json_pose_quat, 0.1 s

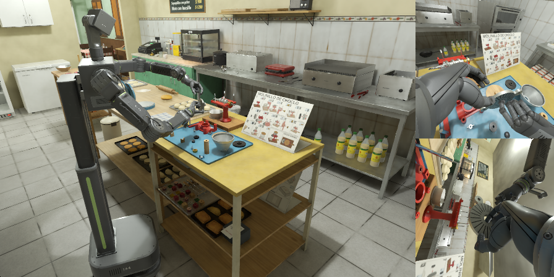R 617 34 208, 97 17 -19, -7 89 44, 17, tips 13 19 92, 14 59 92, 6 37 53, -9 36 47, -18 35 43. L 614 112 286, 2 -73 -68, -98 -14 12, 28, tips 13 -19 105, 20 -59 105, 5 -60 105, -8 -34 56, -18 -33 51. Base. Camera 123 -1553 765, 28 86 -42, 95 -33 -3
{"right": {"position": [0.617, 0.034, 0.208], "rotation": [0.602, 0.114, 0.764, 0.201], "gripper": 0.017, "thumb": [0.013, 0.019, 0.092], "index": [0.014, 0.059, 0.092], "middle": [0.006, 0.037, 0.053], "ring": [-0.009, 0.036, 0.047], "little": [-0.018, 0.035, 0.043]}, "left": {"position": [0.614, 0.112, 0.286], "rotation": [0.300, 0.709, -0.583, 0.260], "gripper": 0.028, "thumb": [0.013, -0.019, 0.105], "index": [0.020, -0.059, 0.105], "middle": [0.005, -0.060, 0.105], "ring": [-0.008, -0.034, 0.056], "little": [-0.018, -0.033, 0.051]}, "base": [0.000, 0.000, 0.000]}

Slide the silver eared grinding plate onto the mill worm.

{"right": {"position": [0.617, 0.034, 0.209], "rotation": [0.602, 0.115, 0.764, 0.202], "gripper": 0.002, "thumb": [0.015, 0.043, 0.079], "index": [0.020, 0.034, 0.075], "little": [-0.018, 0.035, 0.042]}, "left": {"position": [0.612, 0.096, 0.269], "rotation": [0.301, 0.699, -0.588, 0.276], "index": [0.020, -0.060, 0.105], "ring": [-0.009, -0.034, 0.055], "little": [-0.018, -0.033, 0.050]}}
